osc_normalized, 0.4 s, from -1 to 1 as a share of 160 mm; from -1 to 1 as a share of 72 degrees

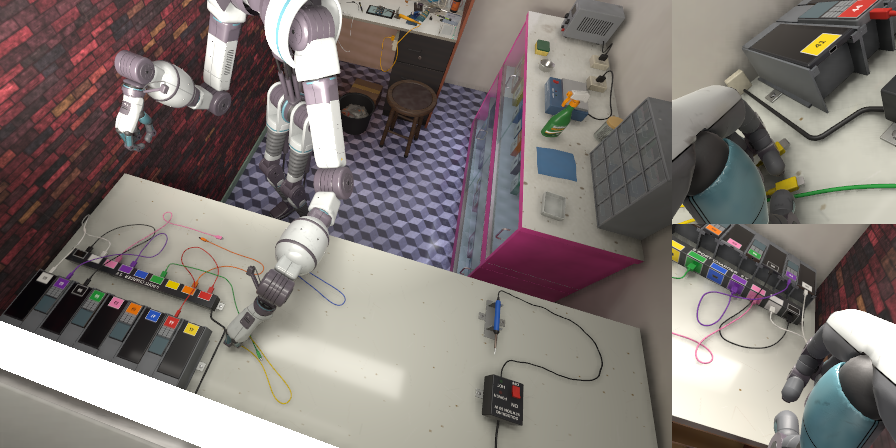R 548 -54 199, 0 -1 -100, 94 34 0, 2, tips 24 42 133, 27 75 135, 9 54 93. L 665 651 0, 8 -9 -99, -99 -15 -7, 7, tips 24 -39 133, 26 -78 135, 9 -54 93. Base. Camera 647 985 1102, -37 -34 -86, -73 68 5

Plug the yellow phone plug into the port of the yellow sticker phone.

[0.000, 0.000, 0.000, 0.000, 0.000, 0.000, 0.97, 0.000, 0.000, 0.000, 0.000, 0.000, 0.000, 0.000, 0.000, 0.000, 0.004, 0.003, 0.004, 0.000, 0.000, 0.000, 1.00, 0.001, -0.026, -0.002, 0.000, 0.032, 0.000, 0.000, 0.000, 0.000, 0.000, 0.000, 0.000]
